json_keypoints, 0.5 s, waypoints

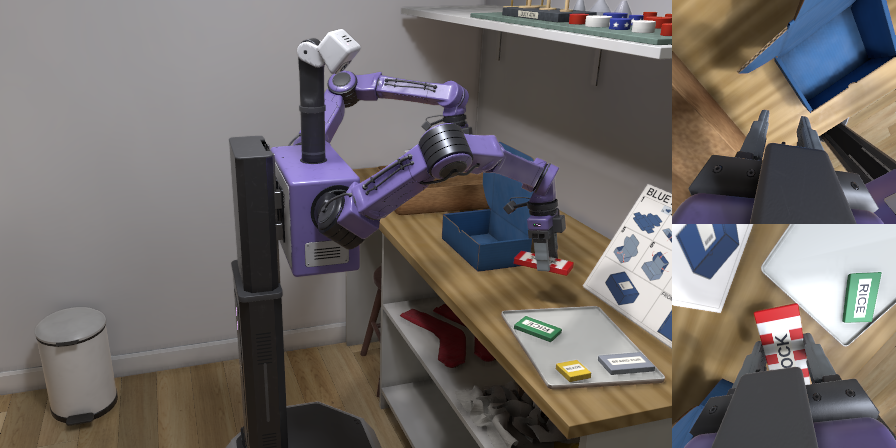R 563 -292 108, 13 -14 -98, -74 -68 0, 54. L 537 197 210, 9 -17 -98, -69 -73 6, 42. Base. Camera -260 -1583 778, 21 91 -37, 97 -23 -1
{"right": {"points": [547.5, -274.9, 226.0, 589.7, -267.0, 108.0, 535.4, -316.9, 108.3]}, "left": {"points": [526.0, 217.6, 327.6, 516.0, 174.4, 211.9, 558.4, 219.3, 208.1]}, "base": [0.0, 0.0, 0.000]}

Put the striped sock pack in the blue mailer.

{"right": {"points": [533.0, -78.7, 239.2, 566.1, -53.3, 121.3, 542.5, -120.1, 121.5]}, "left": {"points": [526.0, 217.8, 327.3, 516.1, 174.5, 211.6, 558.5, 219.4, 207.8]}, "base": [-0.1, 0.0, 0.000]}
